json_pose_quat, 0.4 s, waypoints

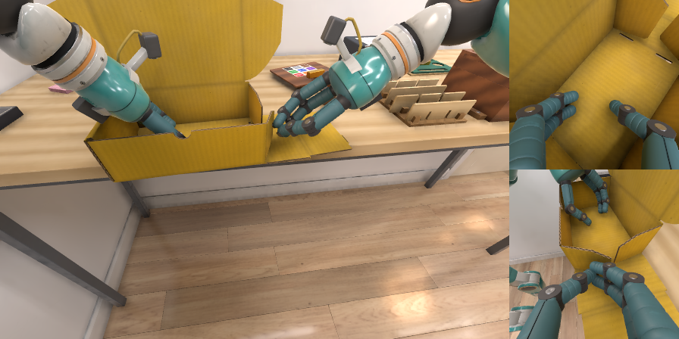R 464 -98 843, 10 76 -64, 99 -14 -1, 0, tips 0 -6 144, 12 2 145, -12 3 146. L 497 85 821, 38 -34 -86, -77 -63 -10, 45, tips 0 30 144, 12 -30 146, -12 -34 146. Base. Head -8 44. Camera 187 -11 1023, 72 -10 -69, -13 -99 0
{"right": {"position": [0.464, -0.098, 0.843], "rotation": [0.281, -0.686, -0.592, -0.316], "gripper": 0.000, "thumb": [0.000, -0.006, 0.144], "index": [0.012, 0.002, 0.145], "middle": [-0.012, 0.003, 0.146]}, "left": {"position": [0.497, 0.085, 0.821], "rotation": [0.069, 0.866, -0.424, 0.255], "gripper": 0.045, "thumb": [0.000, 0.030, 0.144], "index": [0.012, -0.030, 0.146], "middle": [-0.012, -0.034, 0.146]}, "base": [0.000, 0.000, 0.000], "head": [-0.133, 0.767]}

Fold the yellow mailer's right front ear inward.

{"right": {"position": [0.472, -0.052, 0.843], "rotation": [0.321, -0.608, -0.671, -0.278], "thumb": [0.000, -0.004, 0.144], "middle": [-0.012, 0.002, 0.145]}, "left": {"position": [0.497, 0.087, 0.806], "rotation": [0.065, 0.869, -0.424, 0.249], "gripper": 0.044, "thumb": [0.000, 0.031, 0.145], "middle": [-0.012, -0.030, 0.146]}}
